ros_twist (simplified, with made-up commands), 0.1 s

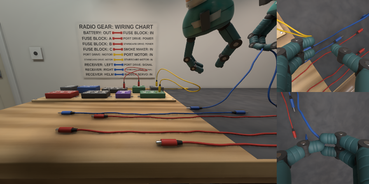R 493 -381 188, 27 9 -96, 96 -9 26, 0, tips 0 -7 130, 12 3 131, -12 3 131. L 462 -199 145, 34 -47 -82, -58 -79 21, 26, tips 0 22 146, 12 -21 147, -12 -21 147. Base. Head 0 13. Camera 191 0 125, 98 0 -22, 0 -100 0

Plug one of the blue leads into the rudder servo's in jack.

right_twist: {linear: {x: 0.011, y: 0.008, z: 0.197}, angular: {x: 0.12, y: -0.35, z: 0.00}}
right_gripper: {position: 0.000}
right_thumb: {thumb_x: 0.000, thumb_y: 0.000, thumb_z: 0.000}
right_index: {index_x: 0.000, index_y: 0.000, index_z: 0.000}
right_middle: {middle_x: 0.000, middle_y: 0.000, middle_z: 0.000}
left_twist: {linear: {x: 0.000, y: 0.000, z: 0.000}, angular: {x: 0.00, y: 0.00, z: 0.00}}
left_gripper: {position: 0.026}
left_thumb: {thumb_x: 0.000, thumb_y: 0.000, thumb_z: 0.000}
left_index: {index_x: 0.000, index_y: 0.000, index_z: 0.000}
left_middle: {middle_x: 0.000, middle_y: 0.000, middle_z: 0.000}
cmd_vel: {linear: {x: 0.000, y: 0.000}, angular: {z: 0.00}}
head: {pan: 0.00, tilt: 0.00}
